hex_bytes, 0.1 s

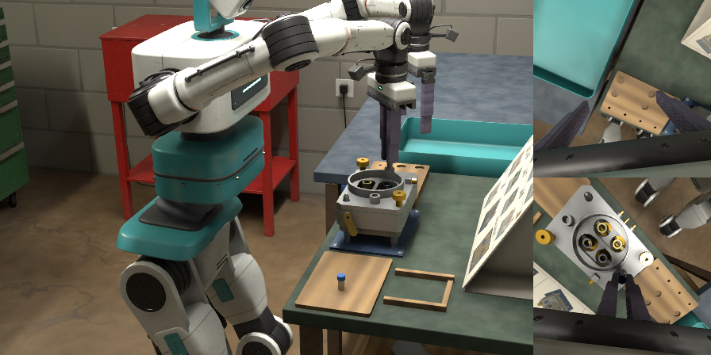R 235 652 1684, 0 100 0, -34 0 94, 13. L 317 646 1900, 0 100 0, 26 0 -97, 128. Base. Camera 794, -1 38 92, 100 4 0

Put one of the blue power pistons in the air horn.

80080081D800800800FF580080080080080080000B800800800
